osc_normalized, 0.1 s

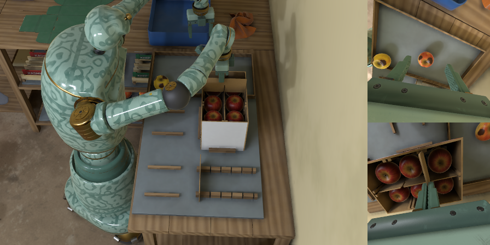R 545 42 247, 3 1 -100, -1 100 1, 2. L 456 344 207, 0 -1 -100, 99 17 0, 76. Base. Camera 483 -1120 1454, -5 61 -79, 100 5 -2

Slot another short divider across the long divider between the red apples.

[0.001, 0.000, -0.082, 0.000, 0.000, 0.000, 1.00, 0.000, 0.000, 0.000, 0.000, 0.000, 0.000, -0.38, 0.000, 0.000, 0.000]
